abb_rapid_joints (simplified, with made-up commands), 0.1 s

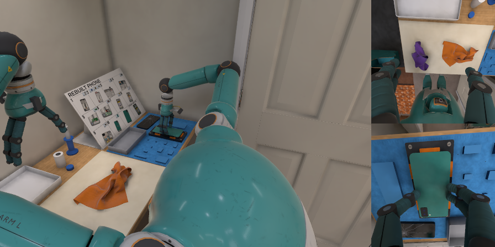R joints 84 116 -79 102 107 -69 -85, 386 -546 40, 0 0 -100, 0 100 0, 51, tips 0 -34 146, 12 34 146, -12 34 146. L joints 131 44 -60 80 -71 115 -17, 480 45 313, 0 0 -100, 0 -100 0, 126, tips 0 75 145, 12 -74 147, -12 -74 147. Torso joints 400. Base. Camera -37 379 664, 29 -81 -50, -94 -34 2
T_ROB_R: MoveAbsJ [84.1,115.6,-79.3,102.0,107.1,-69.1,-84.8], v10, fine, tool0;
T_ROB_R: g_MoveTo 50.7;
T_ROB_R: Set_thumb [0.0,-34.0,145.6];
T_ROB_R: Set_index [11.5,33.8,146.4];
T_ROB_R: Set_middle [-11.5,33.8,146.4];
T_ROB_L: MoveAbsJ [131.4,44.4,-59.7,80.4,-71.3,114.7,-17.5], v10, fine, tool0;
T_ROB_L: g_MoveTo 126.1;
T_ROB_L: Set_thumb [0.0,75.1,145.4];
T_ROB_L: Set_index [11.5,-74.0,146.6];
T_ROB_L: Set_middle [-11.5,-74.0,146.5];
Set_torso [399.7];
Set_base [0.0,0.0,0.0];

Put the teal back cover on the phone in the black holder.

T_ROB_R: MoveAbsJ [83.9,115.9,-79.4,102.4,106.8,-68.3,-84.6], v20, fine, tool0;
T_ROB_R: g_MoveTo 35.9;
T_ROB_R: Set_thumb [0.0,-28.0,144.7];
T_ROB_R: Set_index [11.5,29.7,145.6];
T_ROB_R: Set_middle [-11.5,29.7,145.6];
Set_base [0.1,0.0,0.0];
